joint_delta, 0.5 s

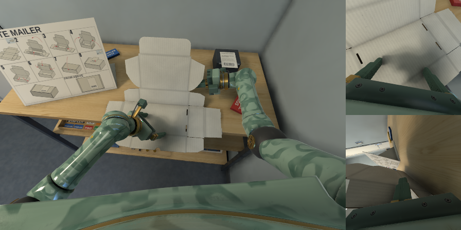R joints 37 5 8 53 105 -103 27, 565 -125 903, 22 93 -29, -5 -28 -96, 0. L joints 14 22 -41 109 47 -74 12, 415 49 838, 40 -46 -79, -79 -61 -4, 110. Torso joints 385. Base. Camera 116 -7 1406, 51 -4 -86, -8 -100 0

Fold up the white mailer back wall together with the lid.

R386506466685572419619501 L504499501483518500498501 B500500500
